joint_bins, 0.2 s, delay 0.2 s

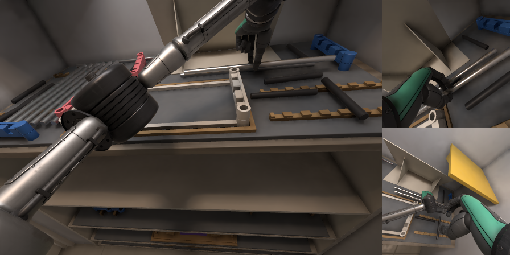R joints 154 4 -79 48 -92 103 -135, 571 8 352, 0 0 -100, 100 0 0, 27, tips 15 26 124, 24 68 125, 6 68 125, -10 40 67, -21 39 59. L joints 107 9 -60 57 38 -91 52, 749 65 56, 1 1 -100, -96 -27 -1, 11, tips 15 -34 124, 24 -60 125, 6 -60 125, -10 -40 62, -21 -39 56. Torso joints 96. Base. Head 22 23. Camera 237 35 264, 67 35 -66, 36 -93 -13

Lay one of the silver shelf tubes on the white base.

128 129 128 129 128 128 128 70 128 128 128 128 128 128 128 128 128 128 128 128 128 128 128 125 156 132 161 140 118 129 0 128 128 128 128 128 128 128 128 128 128 128 127 128 128 127 128 128 128 128 128 128
